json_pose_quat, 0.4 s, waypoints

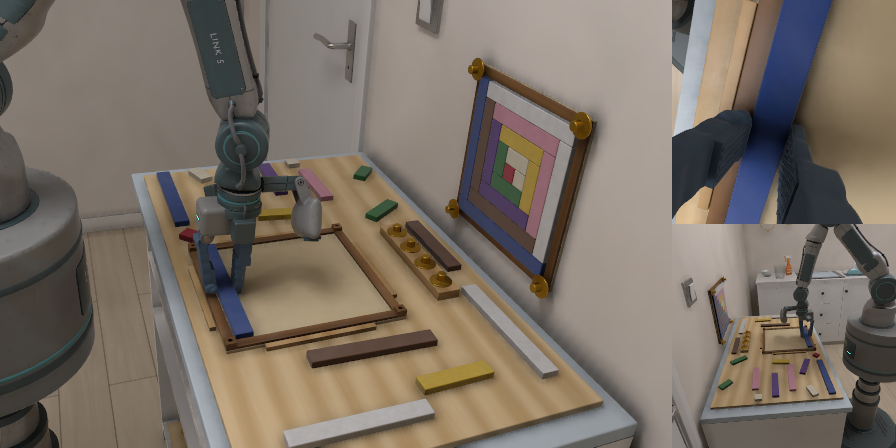R 385 -125 833, -7 2 -100, 100 0 -7, 26. Base. Camera 172 -997 1446, 35 80 -49, 93 -37 6
{"arm": {"position": [0.385, -0.125, 0.833], "rotation": [0.031, -0.707, -0.706, 0.017], "gripper": 0.026}, "base": [0.000, 0.000, 0.000]}

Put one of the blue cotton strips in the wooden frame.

{"arm": {"position": [0.384, -0.125, 0.830], "rotation": [0.023, -0.708, -0.706, 0.023], "gripper": 0.021}}
